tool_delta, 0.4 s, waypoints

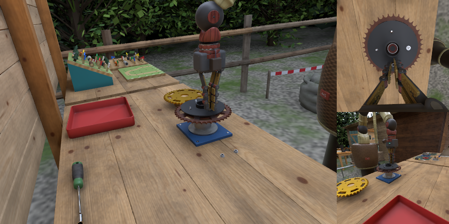R 117 303 707, 0 100 -1, 93 1 36, 7. Base. Camera 435, -3 41 91, 100 8 0

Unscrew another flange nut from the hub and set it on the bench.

R499500489500500499498 B500500500
